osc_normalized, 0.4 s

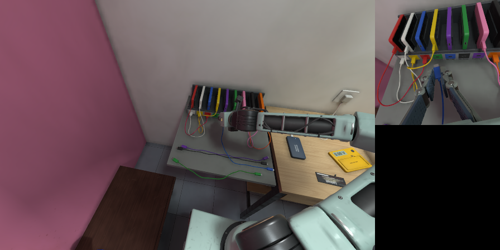R 554 108 136, 68 23 -70, 31 -95 0, 15. Base. Camera -5 154 696, 63 16 -76, 24 -97 0

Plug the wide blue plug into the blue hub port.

[0.285, -0.110, -0.303, -0.002, -0.006, -0.383, 1.00, 0.000, 0.000, 0.000]
